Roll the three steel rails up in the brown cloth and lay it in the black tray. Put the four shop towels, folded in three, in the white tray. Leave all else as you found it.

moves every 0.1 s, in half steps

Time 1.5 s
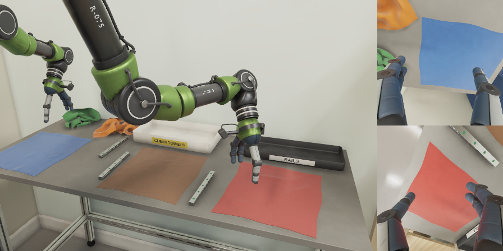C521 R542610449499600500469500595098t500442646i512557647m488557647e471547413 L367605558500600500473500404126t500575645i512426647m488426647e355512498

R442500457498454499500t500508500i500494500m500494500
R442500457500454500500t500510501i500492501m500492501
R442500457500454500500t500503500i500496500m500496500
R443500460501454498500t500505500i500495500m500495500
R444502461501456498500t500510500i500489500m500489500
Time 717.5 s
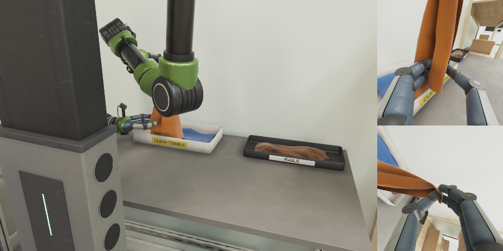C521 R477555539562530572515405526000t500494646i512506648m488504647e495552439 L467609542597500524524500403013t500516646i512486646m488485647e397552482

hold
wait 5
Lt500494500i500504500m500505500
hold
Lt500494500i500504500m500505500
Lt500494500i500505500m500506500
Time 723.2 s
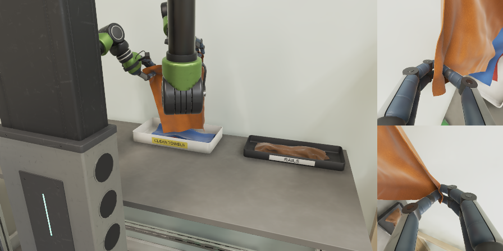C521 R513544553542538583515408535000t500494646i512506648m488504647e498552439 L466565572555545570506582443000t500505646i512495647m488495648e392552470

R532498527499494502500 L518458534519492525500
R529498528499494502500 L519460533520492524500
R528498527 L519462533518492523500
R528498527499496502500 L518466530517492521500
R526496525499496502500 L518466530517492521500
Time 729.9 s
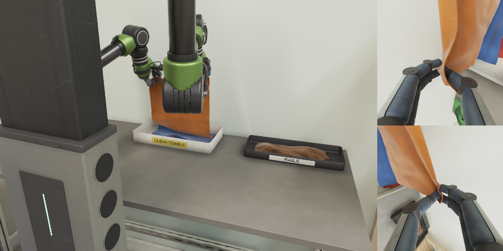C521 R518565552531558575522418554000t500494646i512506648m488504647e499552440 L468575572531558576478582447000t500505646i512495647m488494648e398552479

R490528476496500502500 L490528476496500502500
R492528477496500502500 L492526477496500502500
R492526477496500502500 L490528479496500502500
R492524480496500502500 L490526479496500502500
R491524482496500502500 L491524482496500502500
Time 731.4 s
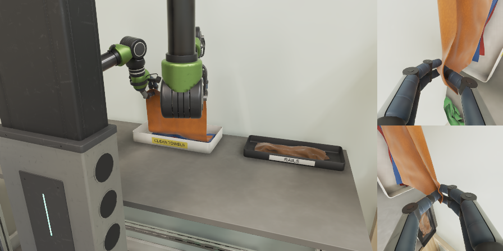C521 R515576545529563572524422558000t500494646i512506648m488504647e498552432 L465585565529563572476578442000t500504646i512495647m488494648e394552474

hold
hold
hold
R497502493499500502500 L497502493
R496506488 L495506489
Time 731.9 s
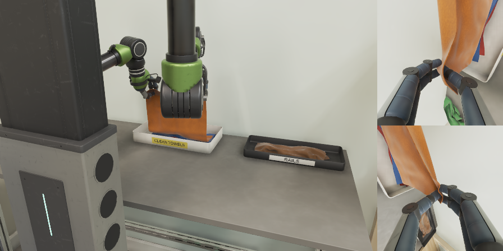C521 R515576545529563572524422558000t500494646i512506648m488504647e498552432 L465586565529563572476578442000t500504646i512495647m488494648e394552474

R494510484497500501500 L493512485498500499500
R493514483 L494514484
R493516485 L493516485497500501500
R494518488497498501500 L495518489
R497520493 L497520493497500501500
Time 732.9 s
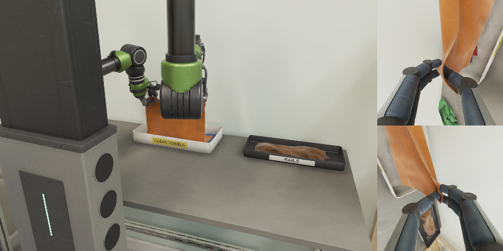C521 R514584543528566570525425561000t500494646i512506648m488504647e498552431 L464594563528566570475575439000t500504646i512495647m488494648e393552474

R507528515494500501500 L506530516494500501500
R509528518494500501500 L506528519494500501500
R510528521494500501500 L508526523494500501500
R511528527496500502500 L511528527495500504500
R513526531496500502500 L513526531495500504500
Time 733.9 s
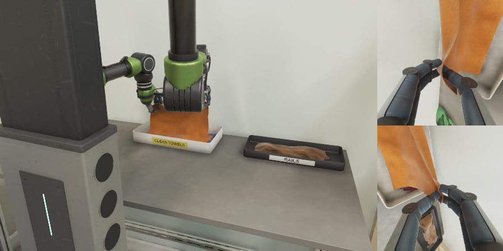C521 R519595554526572565527430567000t500494646i512506648m488504647e499552444 L469605574526571565473570434000t500504646i512495647m488494648e402552484

R514526532493500503500 L513528534493500503500
R514528532493500503500 L513528534492500504500
R514530532491500503500 L514528532491500503500
R513528534491500503500 L513526534491500503500
R513526531491500503500 L513526531491500503500
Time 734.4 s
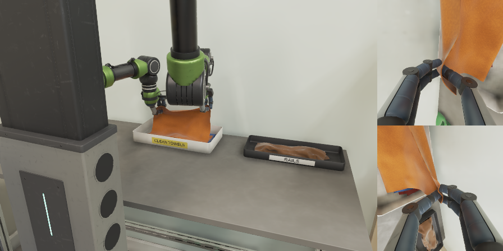C521 R521601560524576561528435570000t500494646i512506648m488504647e501551453 L471611581525575561472566430000t500504646i512495647m488494648e408550492

R511524530492500504500 L511526530492500504500
R511522527493500503500 L512522528493500503500
R512520525493500503500 L511520527493500503500
R510516524493500503500 L510516524493500503500
R510514524493500503500 L508514523493500503500
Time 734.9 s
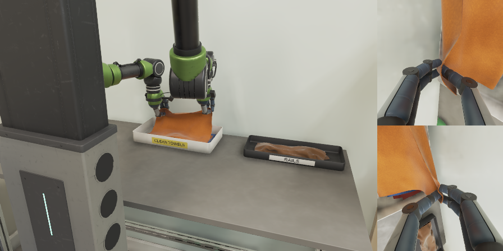C521 R524606566523579557530439573000t500494646i512506648m488504647e502548462 L474616587523579557471562427000t500504646i512495647m488494648e414548500

R508514520 L508514520493500503500
R507512515494500501500 L504514515493500503500
R504514508493500503500 L503514509493500503500
R502514504492500504500 L501514503493500503500
R500514500492500504500 L502512501493500503500
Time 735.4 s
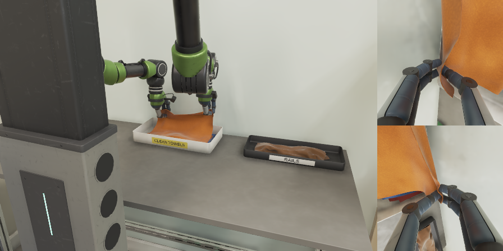C521 R525609569521582553531443576000t500494646i512506648m488504647e504546467 L475619590522582553470558424000t500504646i512495647m488494648e417545505

R500514500492500504500 L500514500492500504500
R500514500493500503500 L500514500492502504500
R500512500493500503500 L500514500493502503500
R498510499
L497504498497500501500
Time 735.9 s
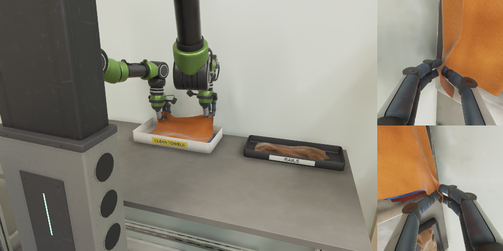C521 R525612569519585549532447579000t500494646i512506648m488504647e505545471 L475622590520585549468553422000t500504646i512495647m488494648e419544508

L498500499
hold
R499498497 L499498497
hold
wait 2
R498504496497500501500 L498502496
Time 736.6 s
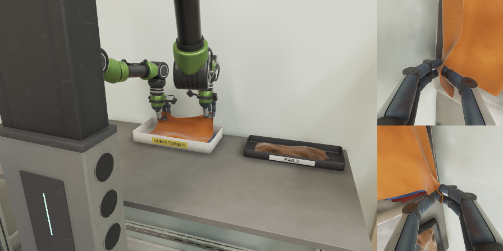C521 R525612569519585549532447579000t500494646i512506648m488504647e505545471 L475622590520585549468553421000t500504646i512495647m488494648e420544509

R496508492 L496504495
R495514489494502501500 L496506492
R495516487493502503500 L497506491
R493518483492502502500 L497506491
R492518480491500503500 L495508489
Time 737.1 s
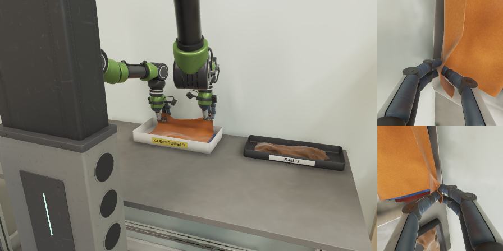C521 R524615568519587546533451580000t500494646i512506648m488504647e505545472 L475623589520585549468553421000t500504646i512495647m488494648e419544508

R492520477491500503500 L495508487502500501500
R489520473492500504500 L495508487
R489520470493500503500 L493506485
R487518466493500503500 L493506485503500499500
R487516466493500503500 L494506484
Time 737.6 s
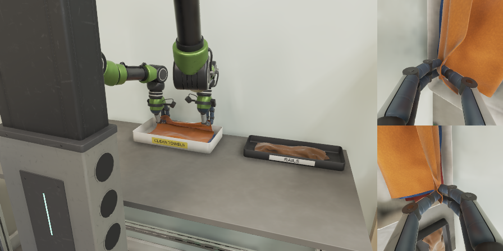C521 R523619563517590541534456583000t500495646i512506648m488504647e504545470 L474625587520585550468553422000t500504646i512495647m488494648e418545506

R485518465491500503500 L494506484
R485518465489500505500 L493506483501500498500
R485518465487500505500 L493506483501500498500
R487518466487500505500 L493504483503500499500
R487516466487500505500 L493502485503500499500
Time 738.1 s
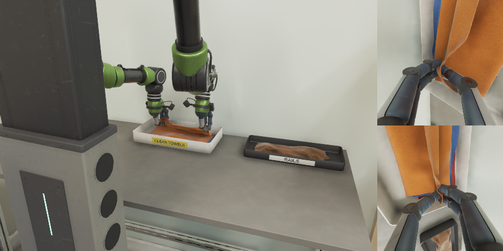C521 R520622556514593535535463586000t500495646i512506648m488504647e504546469 L473626584521584551468555422000t500504646i512495647m488494648e416546503

R486516468487500505500 L491504484503500499500
R487514469487500505500 L493504485
R488514472485500507500 L493502485503500499500
R489514473483500507500 L495502487
R492512477483500507500 L493502485503500499500
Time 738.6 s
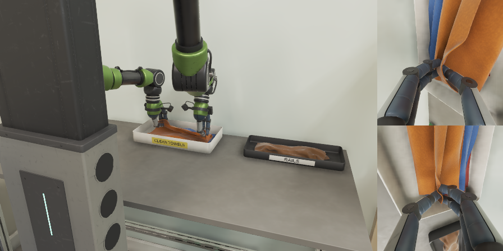C521 R517626551511596526536472589000t500495646i512506648m488504647e504546469 L472627581521583552468556423000t500504646i512495647m488494648e414548500

R493512478483500507500 L495502487
R492512480484500506500 L495500489504500498500
R493510483485500507500 L495500489
hold
R498502492493500503500
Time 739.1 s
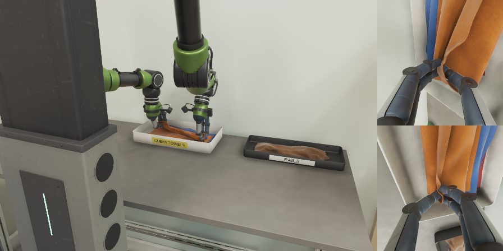C521 R516628547506599516537483591000t500495646i512506648m488504647e505544473 L471628579521582553469557424000t500504646i512495647m488494648e413549497

hold
hold
hold
L498496499m500515493
Lt500490494i500507496m500509495
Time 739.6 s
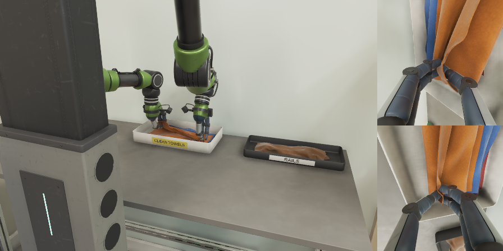C521 R516628547506599514537485591000t500495646i512506648m488504647e505544474 L471628579521582553469557424000t500504646i512495647m488494648e412549497

L498494499t500503498i500497499m500499498
L498494499497500501500t500511500i500491500m500491499
R499498497498500499500 L498494499t500512500i500490500m500490499
L499494497t500511500i500491500m500491500
R498498499 L498494496t500504500i500496500m500496500
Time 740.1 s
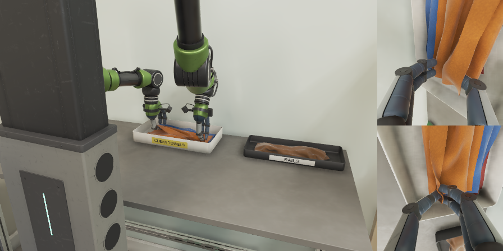C521 R516628547506599514537485592000t500495646i512506648m488504647e505544474 L471627579521582552469557424016t500517645i512485646m488485646e412549498

R498498499499500502500 L499494494t500502500i500497500m500497500
L497496493497500501500
R499498497499500502500 L497496493493500503500i500499500
Rt500510494i500490495m500493496 L497498491489500505500
R498498496497500501500t500498497i500501497m500503498 L495498489485500507500t500501500
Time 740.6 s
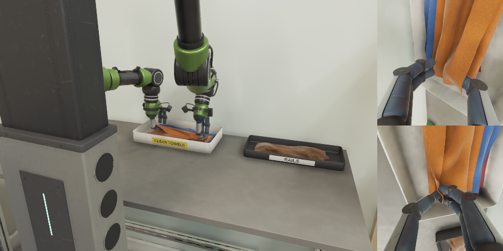C521 R516628547505599513538486592000t500494646i512506648m488504647e505543475 L470626578520585549468553422018t500518645i512483646m488483646e413548498

Rt500490499i500509498m500510499 L493498483483500507500
Rt500488500i500510499m500512500 L490498479480500508500i500499500
R498498496m500511501 L490498476480500508500
Rt500495501m500505501 L490498476479500510500
R499496494499500502500 L490498476477500508500
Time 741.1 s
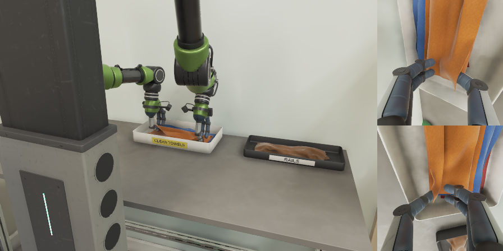C521 R516628547505599512538487592017t500482645i512516646m488516647e505543475 L469626574515591538465541416020t500519645i512482646m488483646e415547501

R499496494497500501500 L492498477477500508500
R497496493 L492498480477500508500
R497496493 L492498480479500510500
R496494492499500502500 L490498479479500510500
R495492489i500501500m500501500 L492498480479500510500
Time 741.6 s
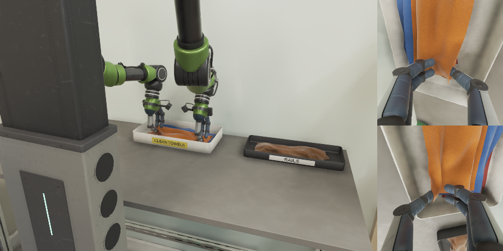C521 R515627546505599511538488592017t500482646i512516646m488517647e505543475 L467627570510597524464526411020t500519645i512482646m488483646e417546505

R495490489500500500500 L492496480483500507500
R495488487504500498500t500499500i500502500 L492494480t500501500m500499500
R495484487511500495500m500501500 L491488482496500502500
R493478485515500493500t500498500i500502500m500502500 L491482482504500498500i500499500
R493472483517500493500 L491476482508500496500
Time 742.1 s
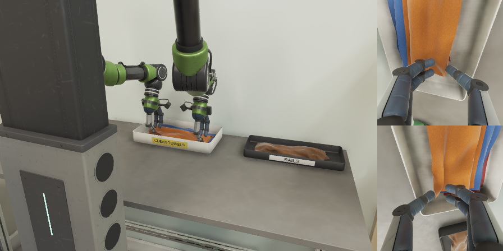C521 R515625544507599515537483591021t500481646i512518646m488518647e504546469 L466625567508598519463521409021t500520645i512482646m488482646e417545505

R493468483520500492500 L492470480511500495500t500501500i500499500m500499500
R494466484520500492500 L493468483513500495500
R494466484521500490500t500499500i500501500m500501500 L493466483516500494500i500499500m500498500
R495466487523500492500 L493466483520500492500
R495464487524500490500t500499500i500501500m500501500 L493464483521500490500t500501500i500499500
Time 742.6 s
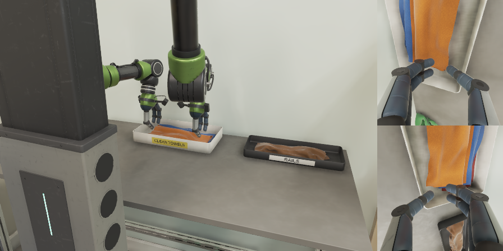C521 R514618541512595529536469588023t500479646i512520646m488520647e501550457 L464619564512595529464531412024t500521645i512480647m488480646e412549497

R495464487524500490500t500499500i500501500 L493462483521500490500i500499500
R493464485521500490500t500499500i500501500m500501500 L493460483521500490500t500501500i500499500m500499500
R495466487520500492500i500501500 L494462484520500492500i500499500
R495468489517500493500 L495464487519500494500
R497476493513500495500 L497474491513500495500
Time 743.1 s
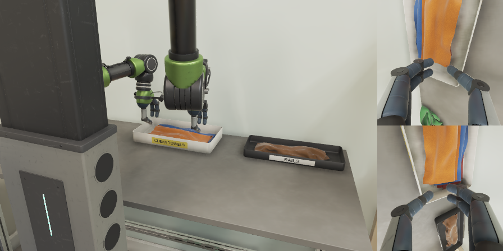C521 R513612539517589541534455583025t500478646i512521647m488521647e499552446 L463612561517590541466545417026t500522645i512479647m488479646e405551487

hold
hold
hold
hold
B500501500
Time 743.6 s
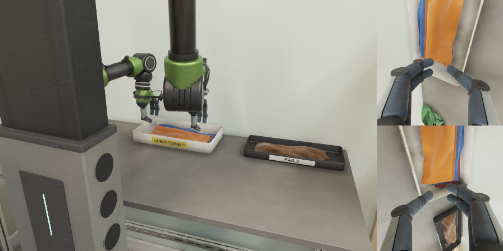C521 R513611539518588543533453582025t500478646i512521647m488521647e499552443 L463611561518588543467547418026t500522645i512479647m488479646e403552485

B500509500
B500523500
B500538500
B500548500
B500551500
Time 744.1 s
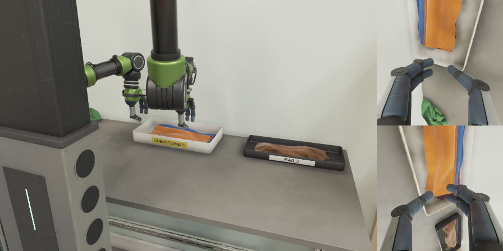C521 R498611545518588544533453582025t500478646i512521647m488521647e487552449 L448610567517588543467547418026t500522645i512479647m488479646e390552490

B500546501
B500534501
B500517500
hold
hold
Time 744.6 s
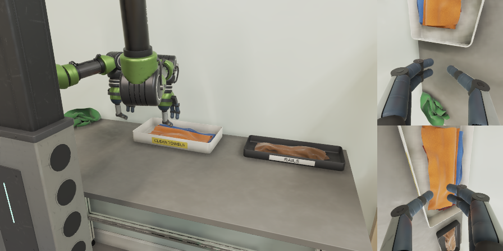C521 R486611550518588543533453582025t500478646i512521647m488521647e473552454 L437611572518588543467547418026t500522645i512479647m488479646e377552496

hold
hold
hold
hold
hold
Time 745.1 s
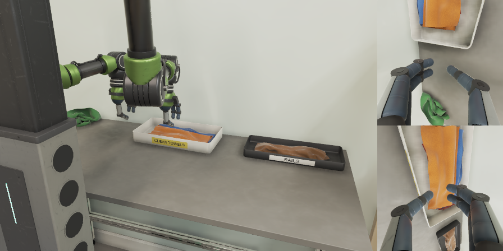C521 R486611550518588543533453582025t500478646i512521647m488521647e473552454 L436611572518588543467547418026t500522645i512479647m488479646e377552496

hold
hold
hold
hold
hold
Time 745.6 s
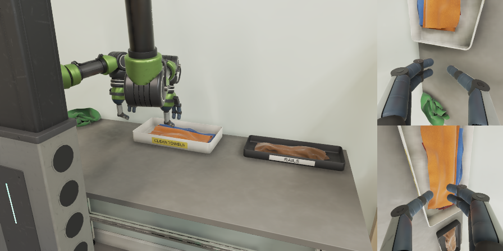C521 R487611550518588543533453582025t500478646i512521647m488521647e473552454 L438610572518588543467547418026t500522645i512479647m488479646e377552496

hold
L477494506500492500500t500501500i500499500
L458490512497486501500t500502500m500499500
L437488517497478501500i500499500
L426488522497474501500t500502500i500498500m500498500
